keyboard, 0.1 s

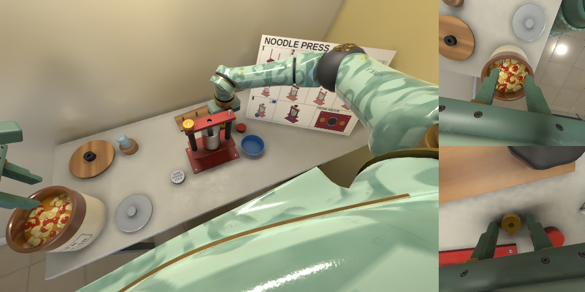R 17 563 429, 0 100 -1, 89 0 46, 46. L -365 331 88, 0 100 0, 38 0 -92, 41. Base. Head -26 60. Camera 584, 0 87 50, 100 0 0

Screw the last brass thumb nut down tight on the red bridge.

R> f1
